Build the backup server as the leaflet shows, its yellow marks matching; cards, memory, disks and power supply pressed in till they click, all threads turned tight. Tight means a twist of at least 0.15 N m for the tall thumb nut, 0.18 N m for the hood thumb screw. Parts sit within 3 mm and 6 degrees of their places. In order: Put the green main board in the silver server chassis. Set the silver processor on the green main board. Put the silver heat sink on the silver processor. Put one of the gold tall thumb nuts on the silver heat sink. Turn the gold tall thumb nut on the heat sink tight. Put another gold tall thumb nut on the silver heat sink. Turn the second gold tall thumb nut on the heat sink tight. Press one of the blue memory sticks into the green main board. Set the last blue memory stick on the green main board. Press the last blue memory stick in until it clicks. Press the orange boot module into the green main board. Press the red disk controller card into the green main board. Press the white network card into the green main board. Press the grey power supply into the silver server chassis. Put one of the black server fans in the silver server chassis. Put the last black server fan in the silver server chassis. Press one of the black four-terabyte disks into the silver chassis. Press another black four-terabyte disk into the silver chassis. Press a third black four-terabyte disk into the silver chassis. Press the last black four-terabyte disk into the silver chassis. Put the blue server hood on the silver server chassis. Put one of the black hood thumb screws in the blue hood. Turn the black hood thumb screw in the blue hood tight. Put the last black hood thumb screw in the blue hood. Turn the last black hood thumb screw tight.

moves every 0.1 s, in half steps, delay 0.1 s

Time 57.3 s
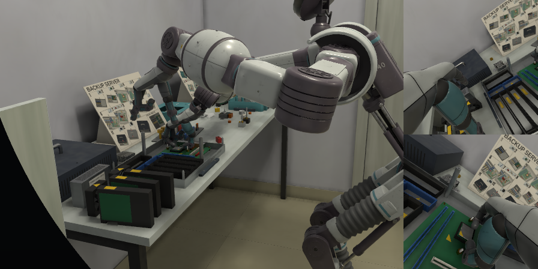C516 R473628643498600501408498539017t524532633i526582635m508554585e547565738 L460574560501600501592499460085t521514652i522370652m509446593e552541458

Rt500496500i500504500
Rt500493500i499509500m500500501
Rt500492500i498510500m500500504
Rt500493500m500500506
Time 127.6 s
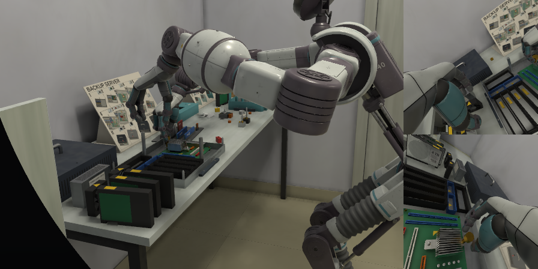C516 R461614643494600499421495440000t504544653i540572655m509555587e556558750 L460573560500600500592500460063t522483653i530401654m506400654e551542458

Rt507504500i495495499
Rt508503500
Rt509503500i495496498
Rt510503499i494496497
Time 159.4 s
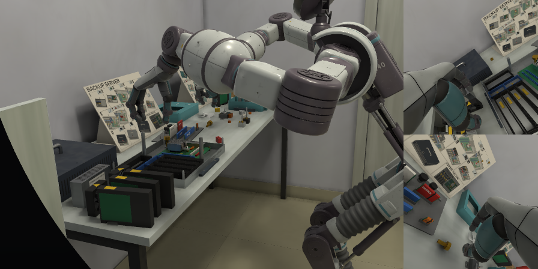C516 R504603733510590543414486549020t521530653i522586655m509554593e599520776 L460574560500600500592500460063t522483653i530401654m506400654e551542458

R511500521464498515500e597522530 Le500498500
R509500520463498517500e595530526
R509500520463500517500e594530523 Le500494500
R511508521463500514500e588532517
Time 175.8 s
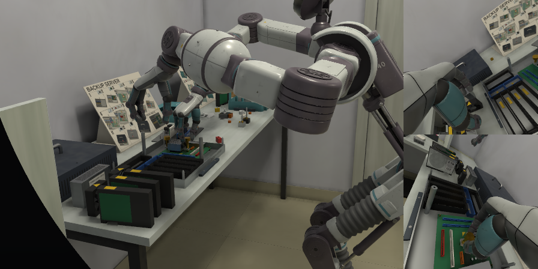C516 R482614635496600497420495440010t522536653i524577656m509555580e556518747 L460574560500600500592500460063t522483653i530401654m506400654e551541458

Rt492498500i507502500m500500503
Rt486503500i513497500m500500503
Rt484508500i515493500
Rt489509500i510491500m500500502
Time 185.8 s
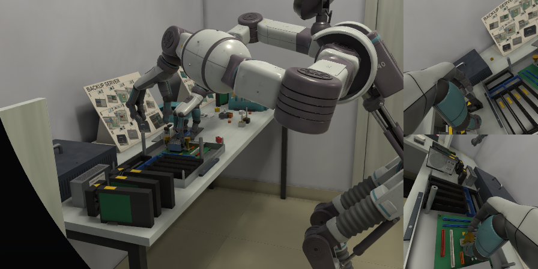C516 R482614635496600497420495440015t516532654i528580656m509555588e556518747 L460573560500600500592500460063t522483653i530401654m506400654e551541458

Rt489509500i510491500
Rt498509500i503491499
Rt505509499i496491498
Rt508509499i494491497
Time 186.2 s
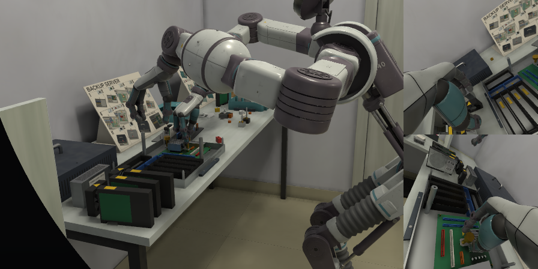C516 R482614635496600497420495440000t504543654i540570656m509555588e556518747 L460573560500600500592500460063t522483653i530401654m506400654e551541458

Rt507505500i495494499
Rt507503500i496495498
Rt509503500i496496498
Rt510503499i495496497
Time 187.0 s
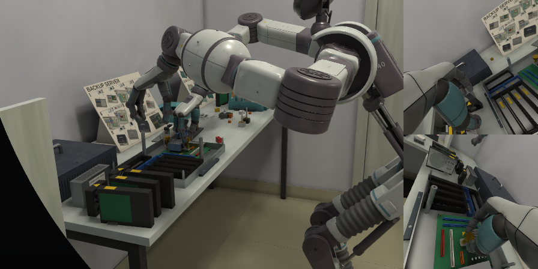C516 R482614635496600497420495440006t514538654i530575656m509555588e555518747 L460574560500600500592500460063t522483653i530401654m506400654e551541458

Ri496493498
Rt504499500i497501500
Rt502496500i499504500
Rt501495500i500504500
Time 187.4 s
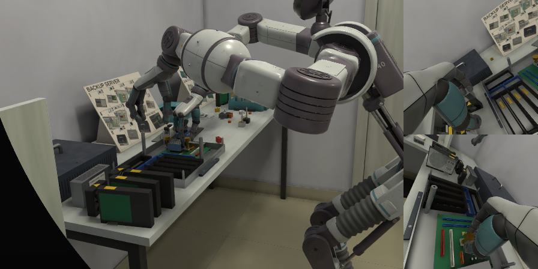C516 R482614635496600497420495440010t520536654i524578656m509555588e556518747 L460573560500600500592500460063t522483653i530401654m506400654e551541458

Rt496497500i505502500
Rt488502500i511498500
Rt484507500i515494500
Rt486509499i513492499
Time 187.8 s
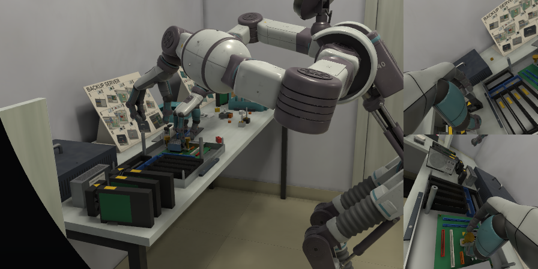C516 R482614635496600497420495440014t513533654i532579656m509555588e556518747 L460573560500600500592500460063t522483653i530401654m506400654e551541458

Rt494509500i506492499
Rt502509500i499491499
Rt507510499i494491498
Rt508506500
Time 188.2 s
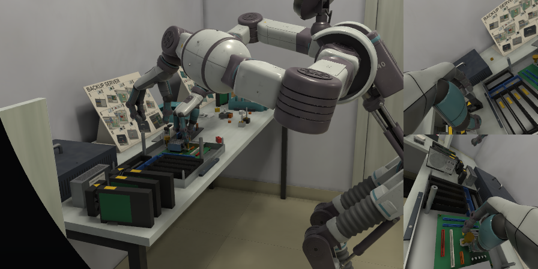C516 R482614635496600497420495440000t505544654i540569656m509555588e556518747 L460573560500600500592500460063t522483653i530401654m506400654e551541458

Rt507504500
Rt508503500i496496499
Rt509503499i495496498
Rt510503499i493496498
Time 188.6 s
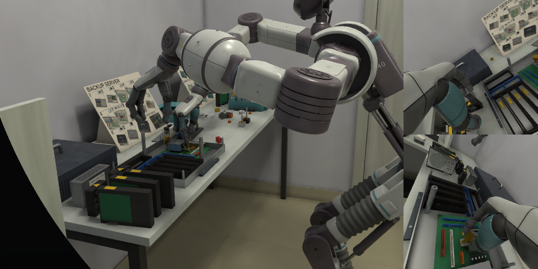C516 R482614635496600497420495440000t508543654i537571656m509555588e556518747 L460573560500600500592500460063t522483653i530401654m506400654e551541458

Rt511503498i493496497
Rt512504498i493495497
Rt511506498i494494498
Rt510507498i495493498
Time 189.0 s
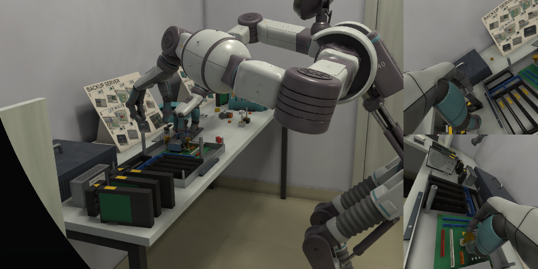C516 R482614635496600497420495440007t516538653i528576656m509555588e555518747 L460574560500600500592500460063t522483653i530401654m506400654e551541458

Rt504499500i496500500
Rt502497500i498503500
Rt501495500i500504500
Rt498497500i503503500
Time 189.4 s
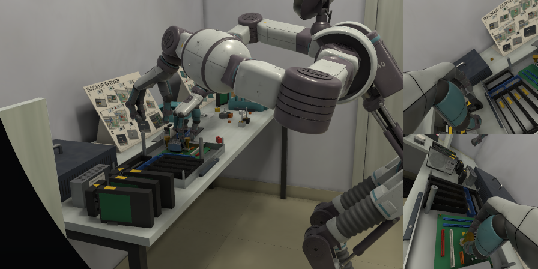C516 R482614635496600497420495440012t520535653i523579656m509555588e556518747 L460573560500600500592500460063t522483653i530401654m506400654e551541458

Rt492500500i509500500
Rt485505500i514495500
Rt485509500i515492500
Rt491509500i509492500
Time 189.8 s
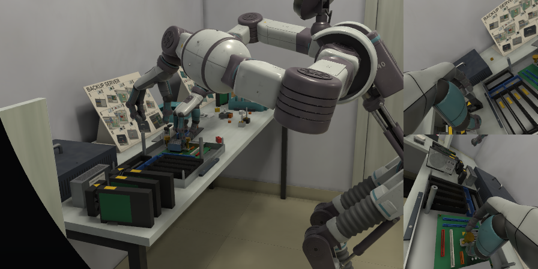C516 R482614635496600497420495440011t510535654i535578656m509555588e556518747 L460573560500600500592500460063t522483653i530401654m506400654e551541458

Rt499509500i501492499
Rt505509499i495491498
Rt507509499i494491497
Rt507504500i495494499
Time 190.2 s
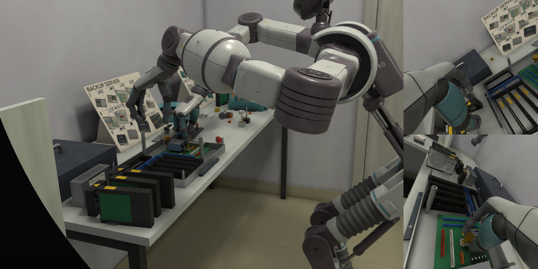C516 R482614635496600497420495440000t506545653i539569656m509555588e556518747 L460573560500600500592500460063t522483653i530401654m506400654e551541458

Rt508503500i496495498
Rt509502500i496496498
Rt510503499i495496497
Rt510503499i493496498
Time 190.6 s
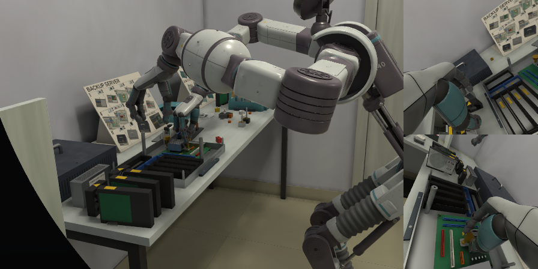C516 R482614635496600497420495440001t509542654i536572656m509555588e556518747 L460573560500600500592500460063t522483653i530401654m506400654e551541458

Rt511504498i492495497
Rt511505498i493494498
Rt511506498i495493498
Ri497492498
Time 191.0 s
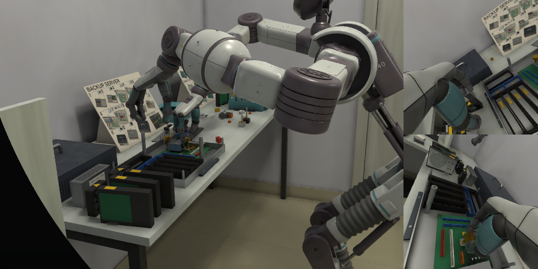C516 R482614635496600497420495440008t516537653i526576656m509555588e555518747 L460574560500600500592500460063t522483653i530401654m506400654e551541458

Rt504498500i498501500
Rt502495500i500504500
Rt500495500i501504500
Rt494498500i506502500
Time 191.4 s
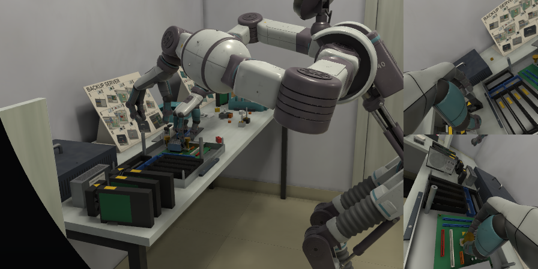C516 R482614635496600497420495440013t521534654i524579656m509555588e556518747 L460573560500600500592500460063t522483653i530401654m506400654e551541458

Rt487503500i512498500
Rt484508500i515493500
Rt488510499i512491499
Rt496509500i504491499
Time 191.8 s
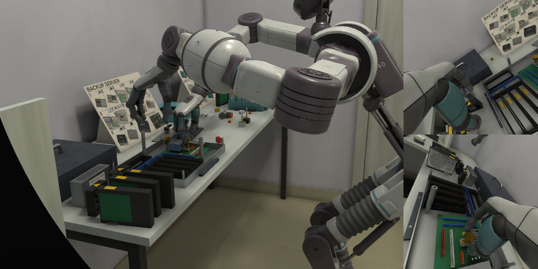C516 R482614635496600497420495440009t506537654i538576657m509555588e556518747 L460573560500600500592500460063t522483653i530401654m506400654e551541458

Rt503509499i497491498
Rt507509499i494491498
Rt508505500i495494499
Ri496495499
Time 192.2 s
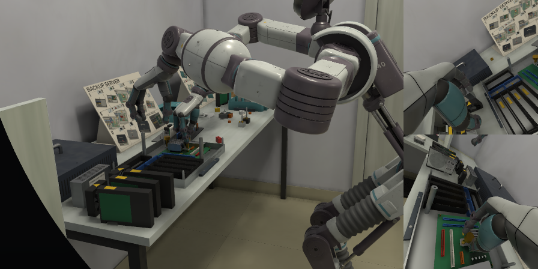C516 R482614635496600497420495440000t506544653i538569656m509555588e556518747 L460573560500600500592500460063t522483653i530401654m506400654e551541458

Rt508503500i495496498
Rt509503499
Rt511503499i494496498
Rt511503499i493496498
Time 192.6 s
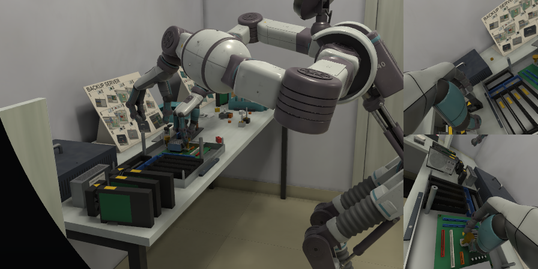C516 R482614635496600497420495440002t509541653i535572656m509555588e556518747 L460573560500600500592500460063t522483653i530401654m506400654e551541458

Rt512505498i493495497
Rt511506498i494494497
Rt510507498i496493498
Rt504499500i496501500
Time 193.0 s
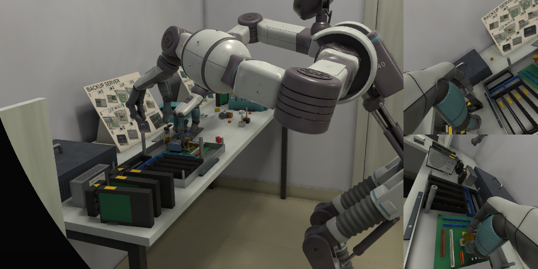C516 R482614635496600497420495440008t518537653i526576656m509555588e556518747 L460574560500600500592500460063t522483653i530401654m506400654e551541458

Rt502496500i498503500
Rt501495500i500504500
Rt497497500i504503500
Rt490501500i510500500
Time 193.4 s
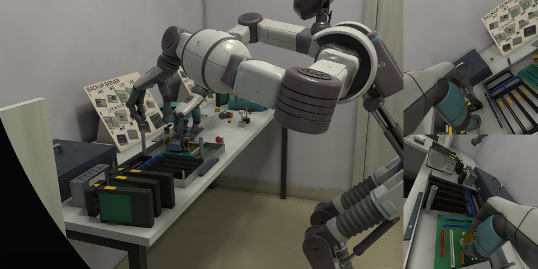C516 R482614635496600497420495440014t521533654i524580656m509555588e556518747 L460573560500600500592500460063t522483653i530401654m506400654e551541458

Rt485506500i515495500
Rt485509500i514491500
Rt492509499i507491499
Rt501509499i500491498
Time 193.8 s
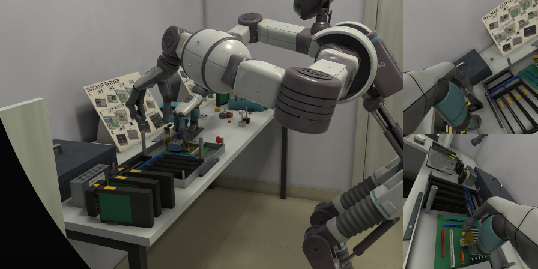C516 R482614635496600497420495440006t504538654i540575656m509555588e556518747 L460573560500600500592500460063t522483653i530401654m506400654e551541458

Rt507510499i495491498
Rt508508500i495492499
Rt507504500i495495499
Rt508503500i496496498
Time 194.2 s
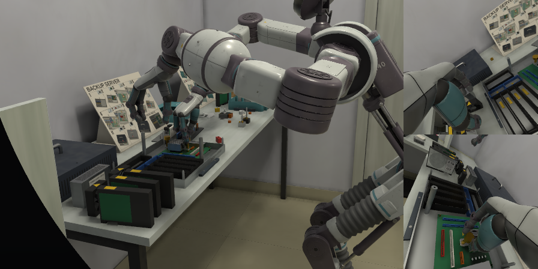C516 R482614635496600497420495440000t506544653i538569656m509555588e556518747 L460573560500600500592500460063t522483653i530401654m506400654e551541458

Rt509503500i495496498
Rt510503499i494496498
Rt511503499i493496498
Rt512504498i493496497
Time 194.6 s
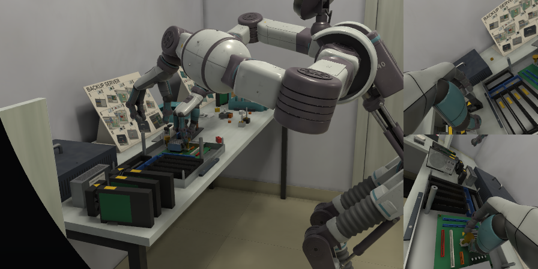C516 R482614635496600497420495440003t510541654i533573656m509555588e556518747 L460573560500600500592500460063t522483653i530401654m506400654e551541458

Rt512505498i494494497
Rt511507498i495493498
hold
Rt503497500i498502500
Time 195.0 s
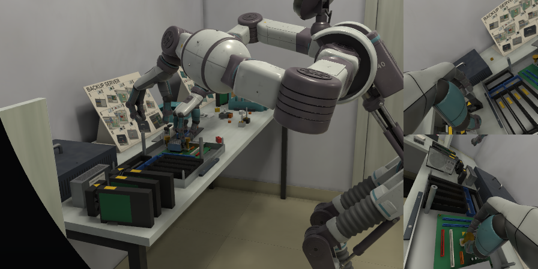C516 R482614635496600497420495440009t519537653i525577656m509555588e556518747 L460574560500600500592500460063t522483653i530401654m506400654e551541458

Rt501495500i499505500
Rt499496500i501504500
Rt493499500i507501500
Rt486504500i513496500
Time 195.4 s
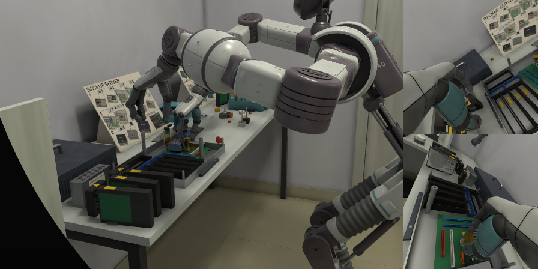C516 R482614635496600497420495440015t520533653i524581656m509555588e556518747 L460573560500600500592500460063t522483653i530401654m506400654e551541458

Rt484508500i515492500
Rt489509500i510491500
Rt498509500i503492499
Rt505509499i497491498
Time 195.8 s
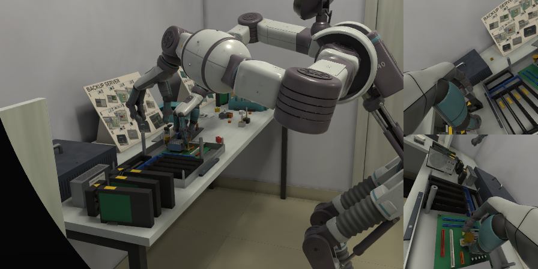C516 R482614635496600497420495440003t503540654i541573656m509555588e556518747 L460573560500600500592500460063t522483653i530401654m506400654e551541458

Rt508509499i495491498
Rt507505500i495494499
Rt507504500i495495498
Rt508503500i495496498
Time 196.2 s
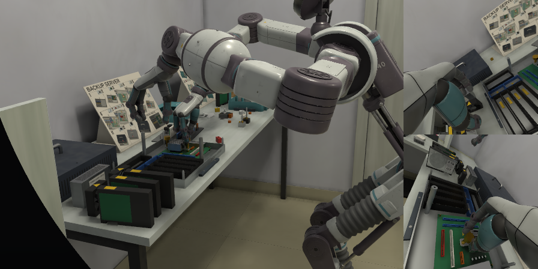C516 R482614635496600497420495440000t506544654i538569656m509555588e556518747 L460573560500600500592500460063t522483653i530401654m506400654e551541458

Rt510503499i495496498
Rt511503499i494496498
Rt512504498i493496497
Rt512505498i493495497
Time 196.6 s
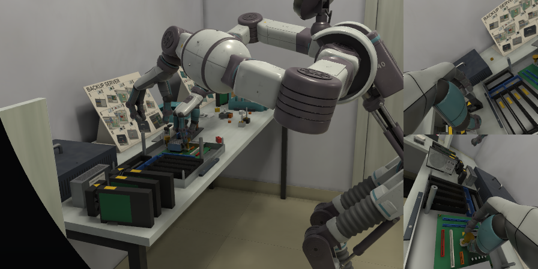C516 R482614635496600497420495440005t512539654i532574657m509555588e556518747 L460574560500600500592500460063t522483653i530401654m506400654e551541458

Rt511506498i494494497
hold
Rt504499500i497501500
Rt502496500i499504500
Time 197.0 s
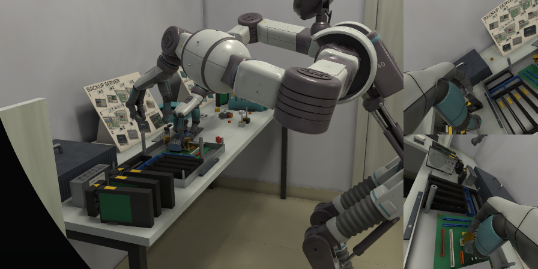C516 R482614635496600497420495440009t520537653i524577656m509555588e556518747 L460574560500600500592500460063t522483653i530401654m506400654e551541458

Rt501495500i500504500
Rt496497500i505502500
Rt488502500i511498500
Rt484507500i515494500
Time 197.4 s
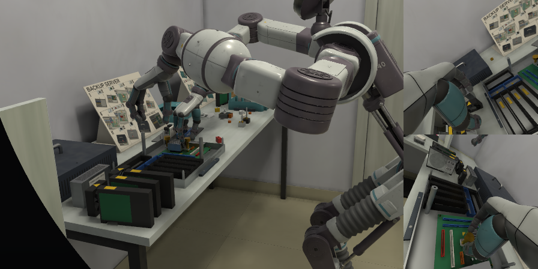C516 R482614635496600497420495440015t519532654i527581656m509555588e556518747 L460573560500600500592500460063t522483653i530401654m506400654e551541458

Rt486509500i513492500
Rt494509500i506492500
Rt502509500i498491499
Rt507510499i494490498
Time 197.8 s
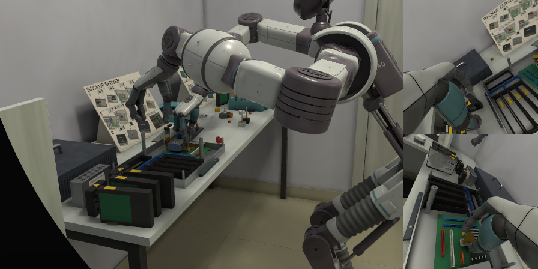C516 R482614635496600497420495440002t503541654i541572656m509555588e556518747 L460573560500600500592500460063t522483653i530401654m506400654e551541458

Rt509506499i495493498
Ri496495498
Rt508503500i496496498
Rt509503500i495496498
